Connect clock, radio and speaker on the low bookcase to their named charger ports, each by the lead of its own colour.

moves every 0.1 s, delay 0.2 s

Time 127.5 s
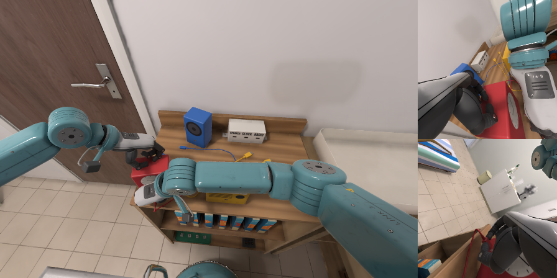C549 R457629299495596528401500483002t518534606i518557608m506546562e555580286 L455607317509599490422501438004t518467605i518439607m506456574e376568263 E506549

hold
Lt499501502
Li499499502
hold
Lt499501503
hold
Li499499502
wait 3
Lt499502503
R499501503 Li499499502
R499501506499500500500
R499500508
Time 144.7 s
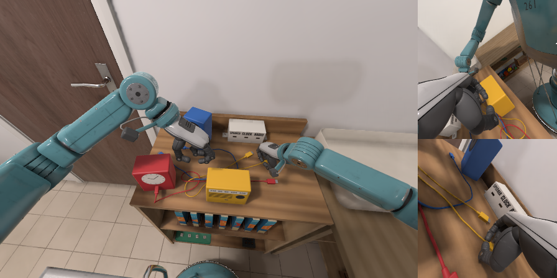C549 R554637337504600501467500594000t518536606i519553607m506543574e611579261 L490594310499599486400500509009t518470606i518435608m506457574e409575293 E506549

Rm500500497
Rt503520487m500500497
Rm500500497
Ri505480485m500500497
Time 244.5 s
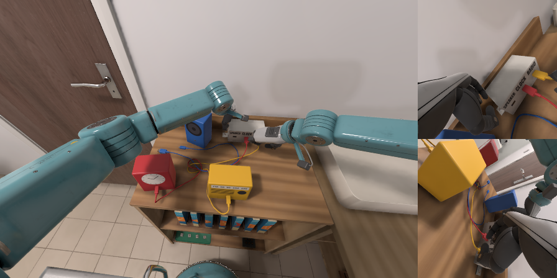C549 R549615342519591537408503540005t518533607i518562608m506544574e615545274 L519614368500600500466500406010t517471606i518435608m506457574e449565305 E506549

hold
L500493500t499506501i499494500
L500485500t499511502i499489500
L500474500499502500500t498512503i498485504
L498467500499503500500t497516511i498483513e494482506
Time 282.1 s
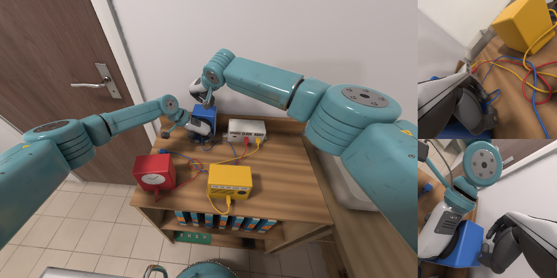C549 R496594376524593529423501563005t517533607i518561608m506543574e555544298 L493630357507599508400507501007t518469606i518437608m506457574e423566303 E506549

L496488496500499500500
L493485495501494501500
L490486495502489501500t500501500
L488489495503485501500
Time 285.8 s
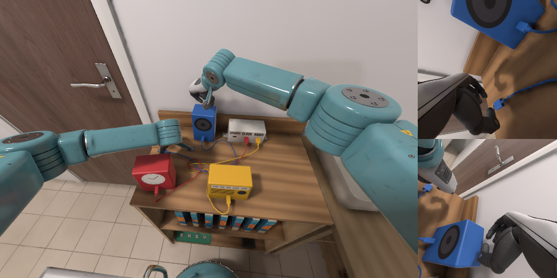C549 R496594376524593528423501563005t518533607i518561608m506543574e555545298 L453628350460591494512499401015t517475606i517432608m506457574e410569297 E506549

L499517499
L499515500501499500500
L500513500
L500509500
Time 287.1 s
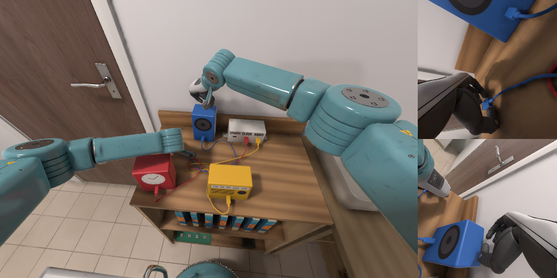C549 R496594376524593528423501563005t518533607i518561608m506543574e555545298 L452636350460591494515500401012t517472606i517433608m506457574e412573296 E506549

Lt500498500i500505500
hold
Lt500499499i501503499m500500499
Lt501490494i502511494m500500497
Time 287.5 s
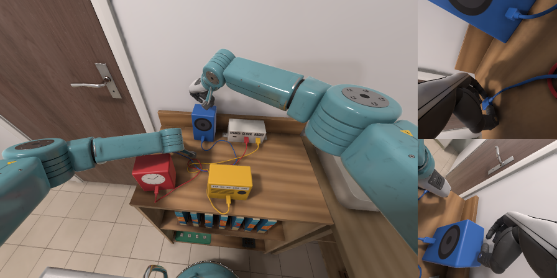C549 R496594376524593528423501563005t518533607i518561608m506543574e555545298 L452636350460591494515500401008t518470607i518437608m506457574e412573296 E506549

Lt502482490i504518489
Lt502481490i504518489m500500497
Lt502480490i505521488m500500497
Lt501479489m500500497
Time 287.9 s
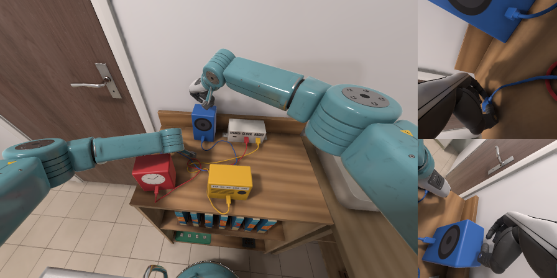C549 R496594376524593528423501563005t518533607i518561608m506543574e555544298 L452636350460591494515500401005t519468605i518438607m506457572e412573296 E506549

Lm500500497
Lm500500497
hold
Li505521486m500500497
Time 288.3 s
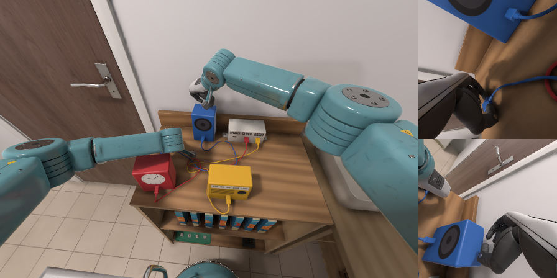C549 R496594376524593529423501563005t518533607i518561608m506543574e555545298 L453636350460591494515500401005t519467606i518438608m506456567e412573296 E506549

hold
hold
Lm500499498
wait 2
R506499500501499501500t500496500i499503500 L501496500
R513499499501499502500 L503489500500501500500
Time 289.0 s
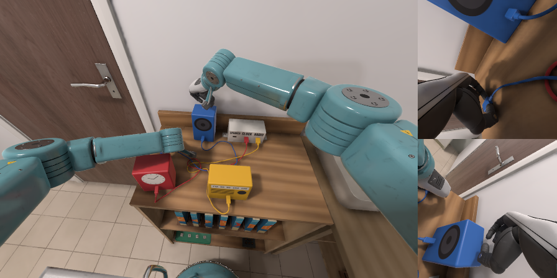C549 R496594376524593528423501563005t518533607i518561608m506543574e555544298 L453636350460591494515500401005t519467606i518438608m506455563e412573296 E506549

R522498497502498503500 L507481501500506500500t501481489i505520487
R529497496502497503500 L511479501500512500500t500485492i504517490m500499499e495486504
R536498496503497504500 L515480502500516500500t500489494i503513492m500499498
R540500496503497505500e547503491 L517483501500518500500t499492495i502511494
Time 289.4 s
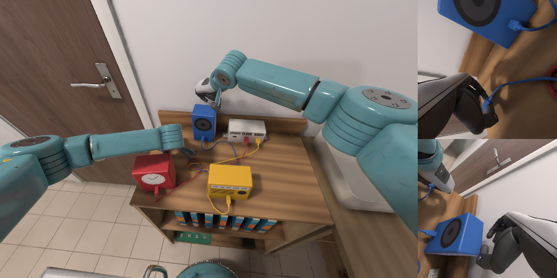C549 R507593375519593532420495560010t518529607i518564608m506544574e568546297 L456629350459591499502500400006t519467606i518439608m506455562e411570297 E506549

R541503496503497505500e545504488 L520487500499518500500
R541504497503496505500 L522489500499519500500m500500501
R541507497503496505500 L523491499500519500500
R541509498503497506500 L522493499500519500500
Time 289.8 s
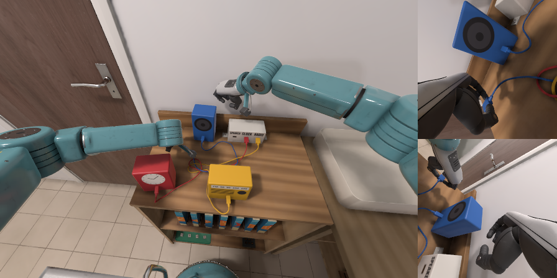C549 R522594374511592537418487556010t518529607i518564608m506544574e587548292 L464624351460591508478499402006t519468606i518439608m506454561e410566298 E506549

R540511498503497506500 L523494499500519500500
R539513498502496505500 L524495499500519499500
R539516499502496505500 L524495499499519499500
R537519500503496505500 L524496499499519500500
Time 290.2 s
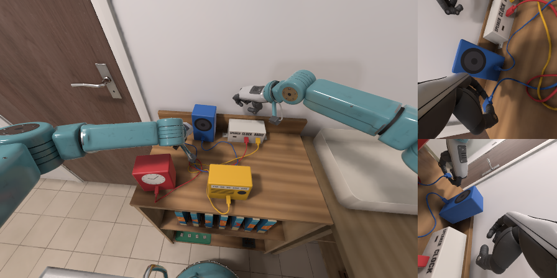C549 R539598373502591542417478551010t518529607i518564608m506544574e601553284 L474621351464591519452499412006t518468606i518439608m506454562e410564299 E506549

R532520500503497505500 L524497499500519500500e505493505
R526519500502497504500 L524498499500519500500
R519516500502498503500 L524498499500519500500
R512512500 L524499499500518499500
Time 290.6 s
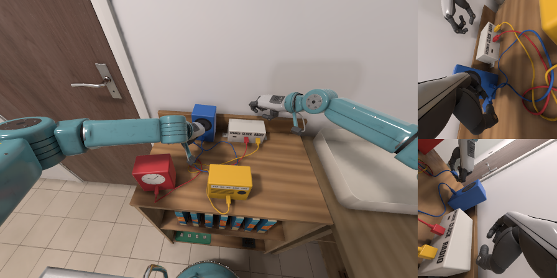C549 R553607373492589545417469546010t518529607i518564608m506544574e606561278 L486619350471591529426498432006t518468606i518439608m506454562e412562301 E506549

R506506500501499501500 L524499499500518499500
R502502500 L524500499499519500500
L524501499499519500500
L524501500500519500500
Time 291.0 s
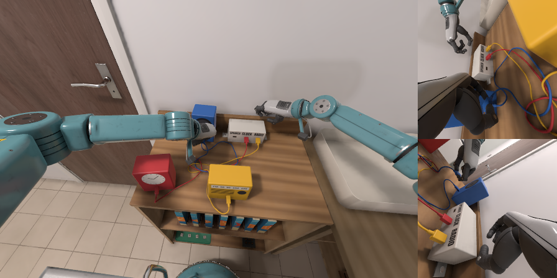C549 R556609373490588546417467545010t518529607i518564608m506544574e607564276 L496619350480592535412498452006t518468606i518439608m506454562e416560303 E506549

L524501500500519499500e512492506
L524502499500519499500t500491496i503512493e514490507
L524503500500519500500t499492496i502511493e517491507
L524505500500519500500t499491496i502512492
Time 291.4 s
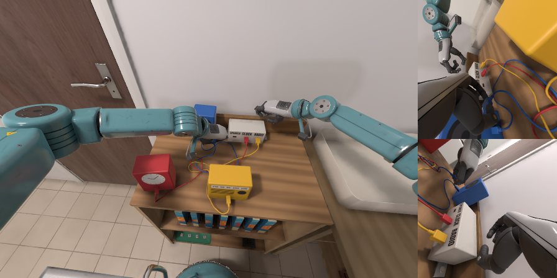C549 R556609373490588546417468545010t518529607i518564608m506544574e607564276 L507620350491592539402499479006t518468606i518439608m506454562e421557306 E506549

L523505501499519500500t500491496
L523507502500518500500t501488495i503514491
L526511503500513500500t501486493i504516489
L527516504500507500500t501484492i504518488
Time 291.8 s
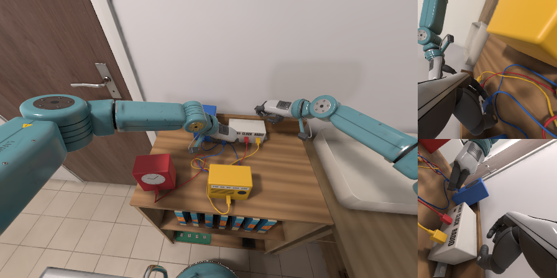C549 R556609373490588546417468545010t518529607i518564608m506544574e607564276 L517622351501592540400499506006t518468606i518439608m506454562e430555308 E506549

L521515505500503500500t502481490i505519486
L512513505t502479489i505521485
L505507503t502481490i505520486
Lt501485493i504517489m500500499
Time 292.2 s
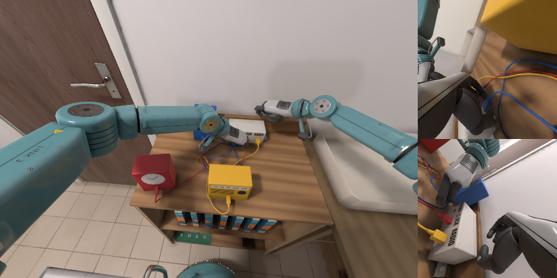C549 R556609373490588546417468545010t518529607i518564608m506544574e607564276 L526628353504592539401499513006t518468606i518439608m506454562e441560307 E506549

Lt501489495i503513491
L500500500t500492496i502511493
hold
Lm500500501
hold
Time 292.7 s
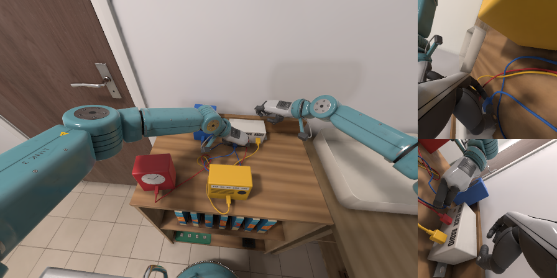C549 R556609373490588546417468545010t518529607i518564608m506544574e607564276 L527629353504592539401499513006t518468606i518439608m506454561e442561307 E506549

hold
L500500506500496499500
L500499511501493498500
L500499510501495498500
L501499507
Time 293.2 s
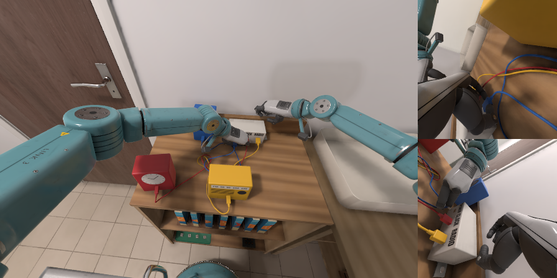C549 R556609373490588546417468545010t518529607i518564608m506544574e607564276 L526628355503592540400500508006t518468606i518439608m506454562e442561307 E506549

L501500505500499500500
L500500504
L500500504
L500500505
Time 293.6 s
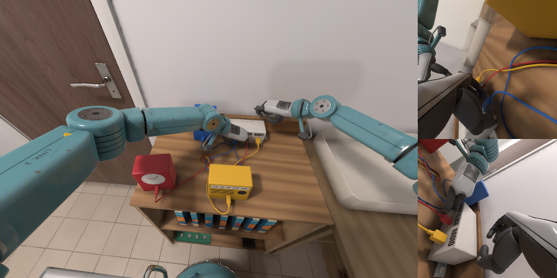C549 R556609373490588546417468545010t518529607i518564608m506544574e607564276 L527628358503591540400501506006t518468606i518439608m506454562e444561307 E506549

hold
Lt500489496i503513492
L500500502t500487494i503515490
Lt501485493i504517489
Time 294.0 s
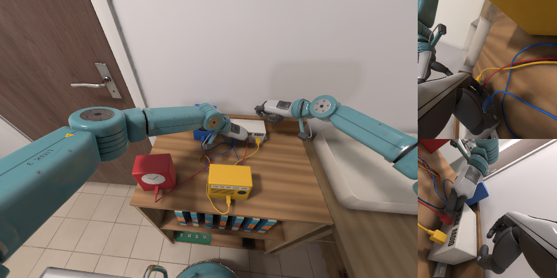C549 R556609373490588546417468545010t518529607i518564608m506544574e607564276 L527628359503591540400501506006t518468606i518439608m506454562e444561307 E506549

Lt501482491i502518488
Lt502480489i501519486
Lt502479488i505520485
Li505520485
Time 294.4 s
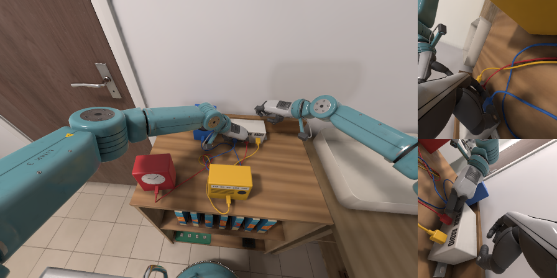C549 R556609373490588546417468545010t518529607i518564608m506544574e606564276 L527628359503591540400501506006t518468607i518440607m506454562e445561307 E506549

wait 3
L498500503
L498500504
L497500506
L496500507
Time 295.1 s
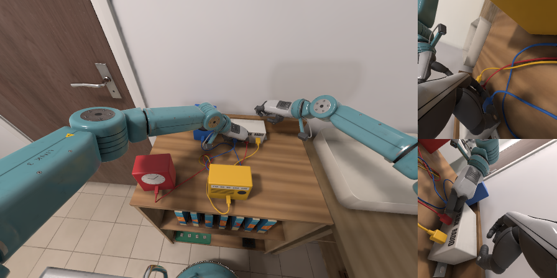C549 R556609373490588546417468545010t518529607i518564608m506544574e607564276 L527628359503591540400501506006t518468607i518439607m506454562e445562307 E506549

hold
hold
hold
hold
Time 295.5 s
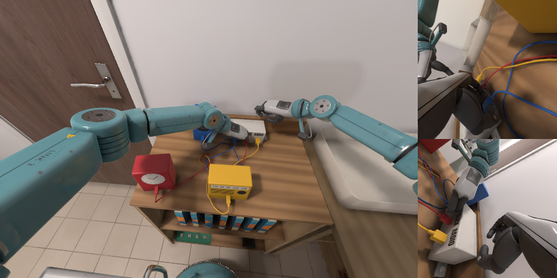C549 R556609373490588546417468545010t518529607i518564608m506544574e606564276 L527628360503591540400501507006t518468607i518439607m506454562e445562306 E506549

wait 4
R499500501
hold
hold
hold
L495500505
L494499507
hold
L494500506
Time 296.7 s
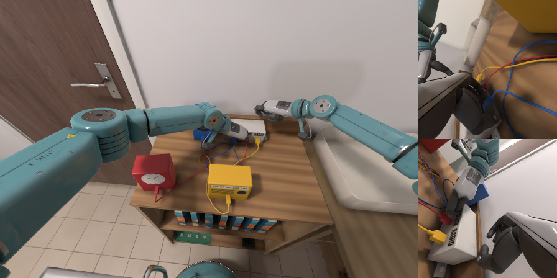C549 R555609373490588546417467545010t518529607i518564608m506544574e606564276 L527628360503592540400501507006t518468607i518439608m506454562e445562307 E506549

R499501501
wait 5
L497500504t500489495i502512494
L500501502t500501500i500501500
Li500499500
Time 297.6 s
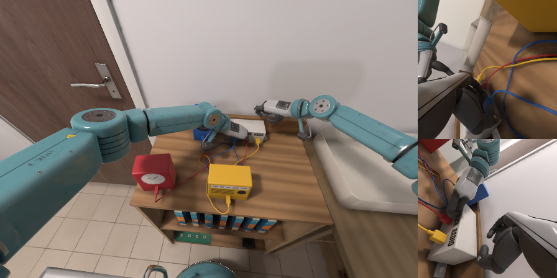C549 R555609373490588546417467545010t518529607i518564608m506544574e606564276 L527628360503591540400501507006t518468607i518439608m506454562e445562306 E506549

L499500501t500502500i500498500
L499501497t500502501i500497500
L499503492t500502500e496496501
L499504489e495496501
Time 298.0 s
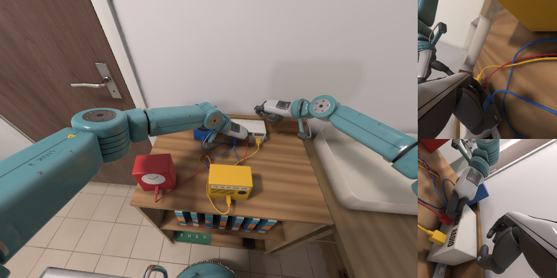C549 R555609373490588546417468545010t518529607i518564608m506544574e606564276 L527628359503591541400501506010t519470607i518437608m506454562e445562306 E506549

L500504489e495498501
L501503493
Lt499500500m500501502
Lm500501506
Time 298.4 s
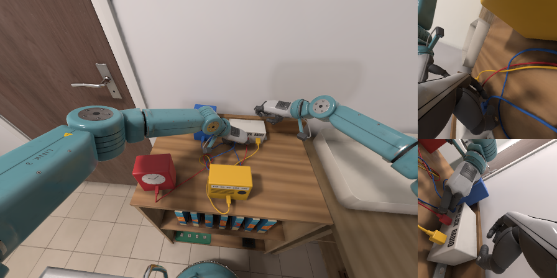C549 R555609373490588546417468545010t518529607i518564608m506544574e606564276 L527630356503591540400501506011t519471607i518436608m506454562e443561307 E506549

L499500500
Lm500500506
Lm500500506
Lm500501505
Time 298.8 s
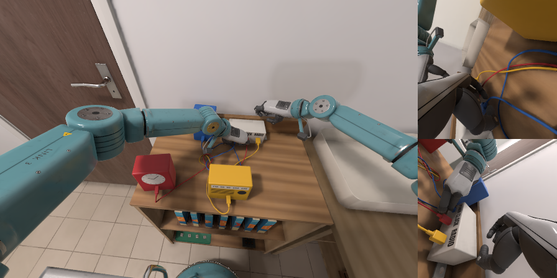C549 R555609373490588546417468545010t518529607i518564608m506544574e606564276 L527630356503591540400501506010t518471607i518436608m506456569e443561307 E506549

hold
Lm500500502
hold
hold
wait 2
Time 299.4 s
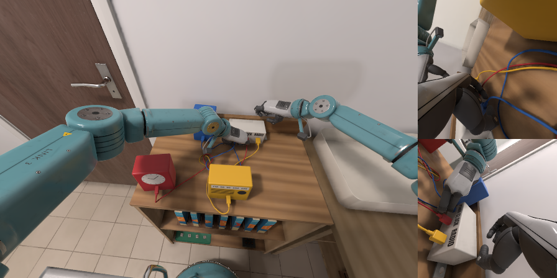C549 R555609373490588546417468545010t518529607i518564608m506544574e606564276 L527630356503591540400501506010t518471607i518436608m506456574e443561307 E506549

R501500499
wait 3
R501496494498500499500t499495500i499505499e506490499 L500494500t499505500i499494500
R502492488497501497500t499490501i499511499 L500486499t498510500i498489500
R503487480496501496500t498485504i498515503 L499476498t497514503i497485503
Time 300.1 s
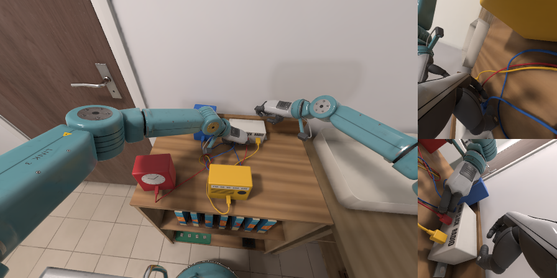C549 R556609372491589545416469545012t517528607i517565608m506544574e607563276 L527629356503591540400501506012t518472607i518434608m506456574e443560307 E506549

R503486473495501496500t497484510i498517512 L498469496t497516511i498483512
R503485469495502495500t499485515i499515516 L495461493498496500500t499515516i499488515
R502486467494502495500t500491511 L492457489496491500500t500510512e484470505
R501488465493502495500 L487457486495489500500i500497504e481469503
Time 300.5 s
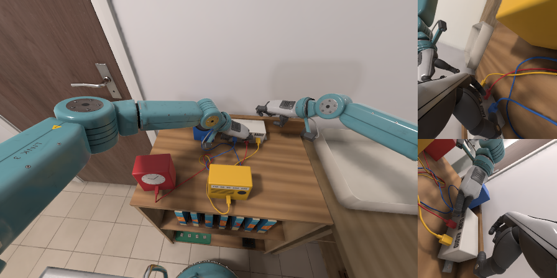C549 R557603361498592540416477549041t515509617i515586620m506544574e615554271 L525616354502592540400501504041t515491618i515414620m506456574e438553309 E506549

R501490465493501495500 L483461482494488500500e478473501
R500491465494501495500t500499501 L479465479493488500500e474477498
R499492465493502495500 L475470476493487500500e472480496
R499493465493502495500 L471475474494487499500t500501500e468483493
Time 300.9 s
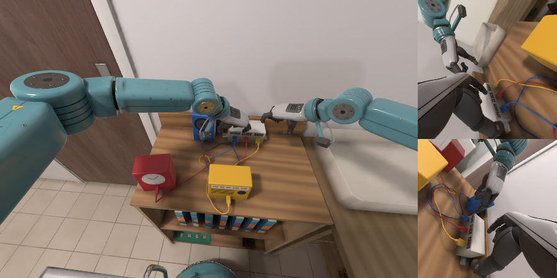C549 R558599348505595532415487552046t516506623i515589624m506544574e622548265 L519601348497594533401501489046t515495623i515411624m506456574e428541309 E506549

R499495467494501495500 L469481473494488499500
R499497474495501496500 L470486476494489499500
R499498482496501497500 L473492479495490499500
R499499491 L479496484496493499500
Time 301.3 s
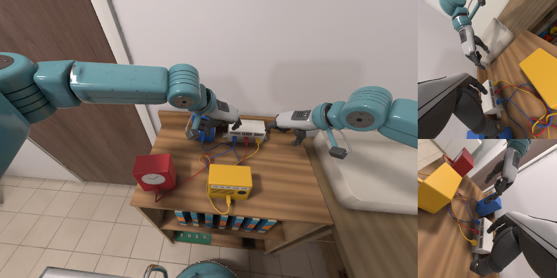C549 R558596333513596524416498554047t515504624i515589624m506544574e625545260 L507591336493597524404500471047t515496623i515411624m506456574e415535306 E506549

L486497490498495500500
L493498495
hold
L500500500499500500500
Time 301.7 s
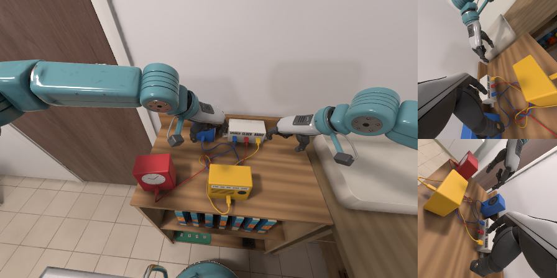C549 R558596329515597521417500555047t515504624i515589624m506544574e625545259 L499589330492598520408500461047t515496623i515411624m506456574e408535303 E506549

hold
hold
hold
hold
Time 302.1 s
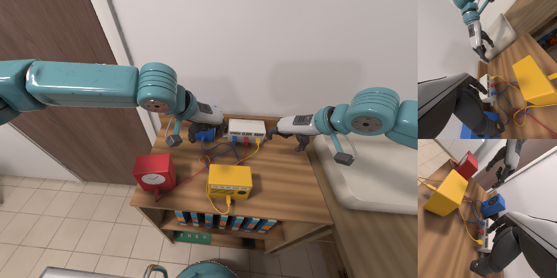C549 R558596329515597521417500555047t515504624i515589624m506544574e625545260 L498589330492598519408500461047t515496623i515411624m506456574e408535303 E506549

hold
hold
hold
hold
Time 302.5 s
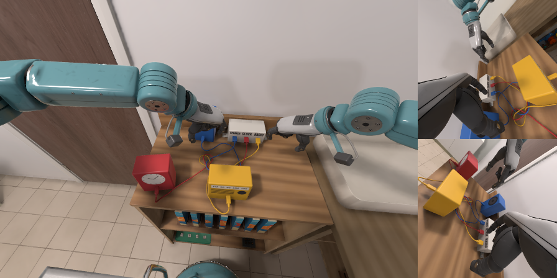C549 R558596329515597521417500555047t515504624i515589624m506544574e625545260 L499589330492598519408500461047t515496623i515411624m506456574e408535303 E506549

hold
hold
hold
hold
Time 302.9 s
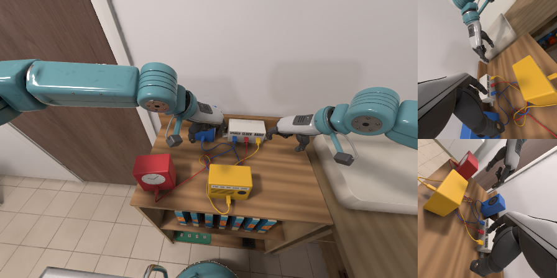C549 R558596329515597521417500555047t515504624i515589624m506544574e625545260 L499589330492598519408500461047t515496623i515411624m506456574e408535303 E506549

done
